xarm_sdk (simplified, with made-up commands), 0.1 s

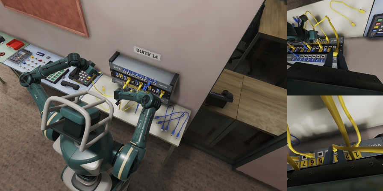R 540 49 900, 72 0 -70, 0 100 0, 14. L 444 238 1108, 48 -21 -85, 40 92 0, 14. Base. Camera -128 -345 1929, 54 23 -81, 44 -90 4
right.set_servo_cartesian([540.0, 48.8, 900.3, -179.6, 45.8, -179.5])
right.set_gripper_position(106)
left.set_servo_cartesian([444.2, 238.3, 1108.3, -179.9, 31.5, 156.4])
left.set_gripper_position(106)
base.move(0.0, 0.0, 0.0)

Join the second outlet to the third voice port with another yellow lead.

right.set_servo_cartesian([540.6, 48.2, 899.3, -179.8, 45.9, -179.8])
right.set_gripper_position(0)
left.set_servo_cartesian([444.2, 238.2, 1108.5, -179.9, 31.5, 156.3])
left.set_gripper_position(0)
